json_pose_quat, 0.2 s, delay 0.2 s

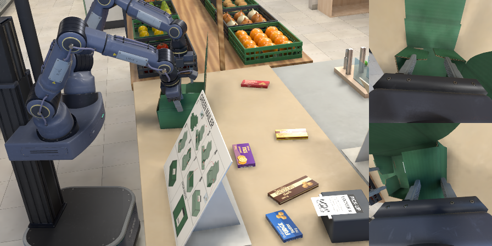R 545 -106 101, 11 41 -90, 5 -91 -41, 50. L 528 129 90, 1 0 -100, 100 6 1, 69. Base. Camera 797 -1678 859, -13 87 -47, 99 11 -9
{"right": {"position": [0.545, -0.106, 0.101], "rotation": [0.210, -0.976, -0.014, -0.060], "gripper": 0.050}, "left": {"position": [0.528, 0.129, 0.090], "rotation": [0.000, 0.686, 0.728, 0.004], "gripper": 0.069}, "base": [0.000, 0.000, 0.000]}

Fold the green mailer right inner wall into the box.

{"right": {"position": [0.546, -0.106, 0.084], "rotation": [0.213, -0.975, -0.016, -0.059], "gripper": 0.052}, "left": {"position": [0.528, 0.130, 0.078], "rotation": [0.001, 0.686, 0.727, -0.001], "gripper": 0.045}}
